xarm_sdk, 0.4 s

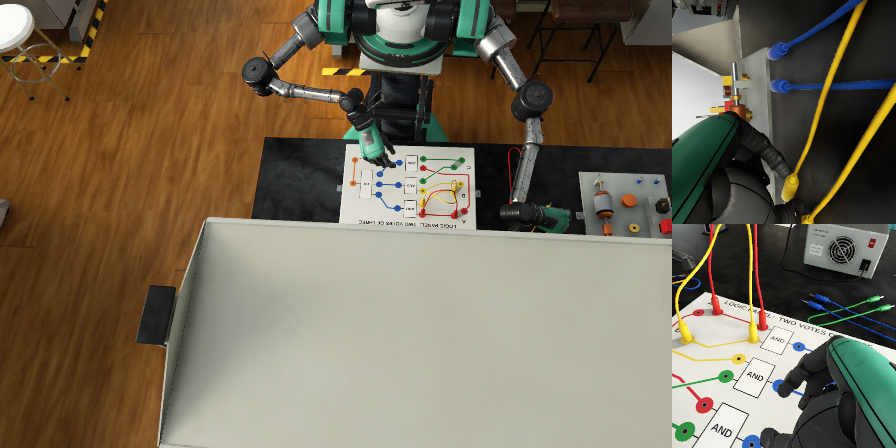R 463 25 103, -9 52 -85, 99 17 1, 19, tips 15 23 124, 15 70 126, 6 44 74, -10 40 66, -22 39 59. L 555 531 12, -64 32 -70, -44 -90 0, 10, tips 14 -29 124, 15 -64 125, 6 -44 75, -10 -40 66, -22 -40 59. Base. Camera 1227 91 1396, -37 -14 -92, -17 98 -8
right.set_servo_cartesian([463.2, 25.3, 102.8, 179.6, -32.0, 100.0])
right.set_gripper_position(165)
right.move_thumb(15.1, 23.4, 124.2)
right.move_index(15.4, 70.0, 125.5)
right.move_middle(5.8, 44.1, 73.9)
right.move_ring(-9.8, 40.1, 65.8)
right.move_little(-21.7, 39.0, 59.5)
left.set_servo_cartesian([555.2, 530.8, 12.3, -179.6, 45.7, -26.1])
left.set_gripper_position(91)
left.move_thumb(14.4, -28.8, 123.9)
left.move_index(15.0, -64.3, 125.3)
left.move_middle(6.4, -43.8, 74.6)
left.move_ring(-10.1, -40.2, 66.3)
left.move_little(-21.6, -39.6, 59.5)
base.move(0.0, 0.0, 0.0)

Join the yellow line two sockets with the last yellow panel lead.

right.set_servo_cartesian([463.2, 25.4, 102.7, 179.6, -32.0, 100.0])
right.set_gripper_position(168)
right.move_thumb(15.2, 23.2, 124.2)
right.move_index(15.2, 70.2, 125.5)
right.move_middle(5.7, 44.1, 73.4)
right.move_ring(-9.8, 40.0, 65.5)
right.move_little(-21.6, 39.0, 59.5)
left.set_servo_cartesian([555.3, 530.8, 11.3, -179.7, 45.6, -26.2])
left.set_gripper_position(34)
left.move_thumb(15.3, -32.8, 123.9)
left.move_index(16.0, -59.5, 125.3)
left.move_middle(6.4, -43.7, 75.0)
left.move_ring(-10.1, -40.2, 66.8)
left.move_little(-21.3, -39.7, 59.5)
